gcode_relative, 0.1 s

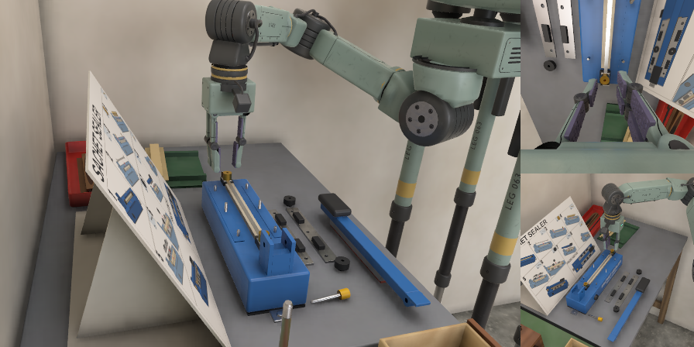R 628 -119 872, 0 0 -100, 99 -13 0, 31. Base. Camera 986 619 1201, -47 -79 -40, -87 48 7

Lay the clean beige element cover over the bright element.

G91 G1 X7.2 Y-20.9 Z2.3 A0.0 B0.0 C-0.9 S31.2
